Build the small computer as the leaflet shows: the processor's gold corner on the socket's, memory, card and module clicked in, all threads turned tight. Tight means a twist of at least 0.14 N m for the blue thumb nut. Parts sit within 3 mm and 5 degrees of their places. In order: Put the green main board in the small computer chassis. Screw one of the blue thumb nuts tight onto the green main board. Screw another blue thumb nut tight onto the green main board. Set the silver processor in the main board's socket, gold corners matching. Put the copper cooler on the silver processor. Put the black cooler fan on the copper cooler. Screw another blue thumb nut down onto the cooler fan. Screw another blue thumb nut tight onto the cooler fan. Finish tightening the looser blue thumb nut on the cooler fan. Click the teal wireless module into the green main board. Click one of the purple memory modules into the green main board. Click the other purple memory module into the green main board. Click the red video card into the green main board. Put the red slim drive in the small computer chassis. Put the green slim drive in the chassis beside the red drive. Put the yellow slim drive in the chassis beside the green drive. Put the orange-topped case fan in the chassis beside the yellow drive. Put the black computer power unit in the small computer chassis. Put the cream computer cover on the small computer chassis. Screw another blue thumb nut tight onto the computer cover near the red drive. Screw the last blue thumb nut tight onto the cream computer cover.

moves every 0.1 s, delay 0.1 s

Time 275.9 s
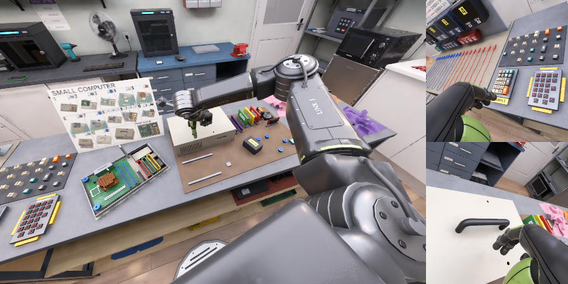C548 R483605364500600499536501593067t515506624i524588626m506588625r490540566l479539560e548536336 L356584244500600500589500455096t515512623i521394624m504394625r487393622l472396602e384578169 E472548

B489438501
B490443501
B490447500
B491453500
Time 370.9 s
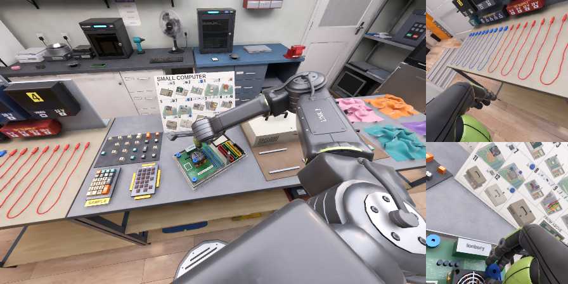C548 R483622352499600499503501600012t514529625i525556626m506556625r490540561l480539555e552547337 L356586244500600500589500455096t515512623i521394624m504394625r487393622l472396602e385579168 E472548

R501499499500553499500r500501497l500500498e456510502
R501499498500553499500e456497498 Le498501501
R501499498500553499500t505518494r500501498l500501499e455482495
R501499499500553500500e461485494
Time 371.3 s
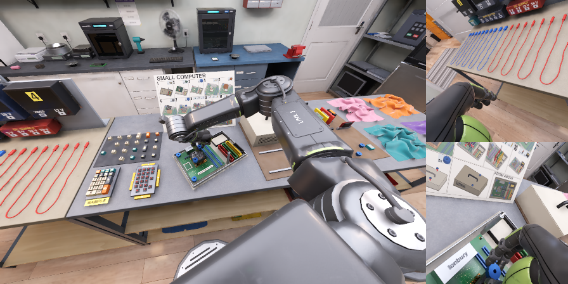C548 R484620351500600500574500567012t514529624i525556626m507556625r490541558l479539553e533545336 L356585244500600500589500455096t515512623i521394624m504394625r487393622l472396602e384578169 E472548

R501499499500553500500e469493494
R500499499500553500500t505518495r499501499l500501499
R500499499500553500500e483504495
R500499499500554501500
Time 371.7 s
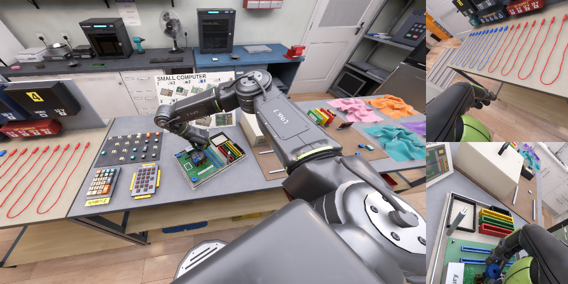C548 R484621351501600500600499493012t514529624i525556626m507556625r490542557l478540552e524545334 L356586244500600500589500455096t515512623i521394624m504394625r487393622l472396602e385579169 E472548

R500498500500554501500t505518495r500501499l500501499e497510500
R500498500500553501500
R500499501500553501500
R500499501500554501500
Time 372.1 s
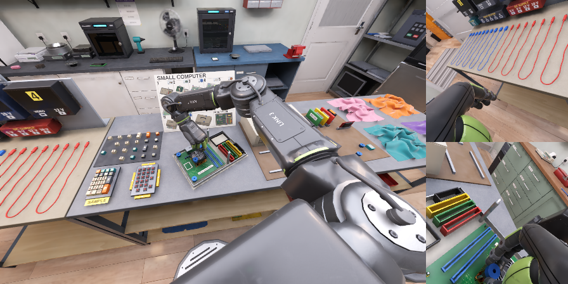C548 R484621350502600500564499423012t515529624i525557626m507556625r490543556l478541551e526549335 L356585244500600500589500455096t515512623i521394624m504394625r487393622l472396602e385578169 E472548

R500499501501553501500i496488496
R500499501501553501500
R501499501500553501500
R501499501500553501500
